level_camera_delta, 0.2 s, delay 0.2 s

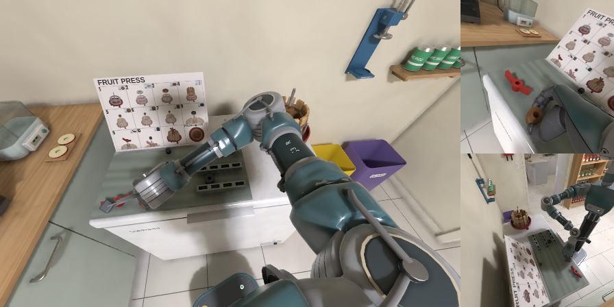R -294 566 251, -21 97 -15, -57 0 82, 29, tips 15 23 124, 24 67 125, 7 67 125, -10 40 63, -21 39 56. Base. Camera 598, 0 77 63, 100 0 0

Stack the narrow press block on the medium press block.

R500451499500500500485t501516496i499493498m499491497r500500495l500501497
